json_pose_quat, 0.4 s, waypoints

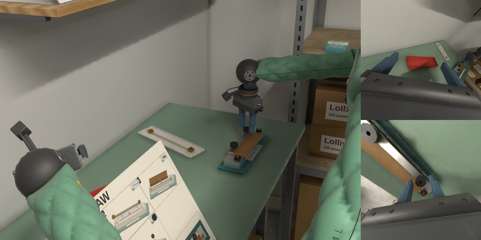R 541 -506 892, 0 0 -100, 86 -51 -1, 41. L 719 269 1129, 58 -72 -38, -70 -68 22, 110. Base. Camera 116 865 1584, 41 -81 -42, -90 -44 -3
{"right": {"position": [0.541, -0.506, 0.892], "rotation": [0.003, -0.870, -0.493, 0.001], "gripper": 0.041}, "left": {"position": [0.719, 0.269, 1.129], "rotation": [0.298, 0.788, -0.267, 0.468], "gripper": 0.110}, "base": [0.000, 0.000, 0.000]}

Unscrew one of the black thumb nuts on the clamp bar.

{"right": {"position": [0.541, -0.505, 0.888], "rotation": [0.002, -0.870, -0.493, 0.000], "gripper": 0.020}, "left": {"rotation": [0.299, 0.788, -0.267, 0.468]}}
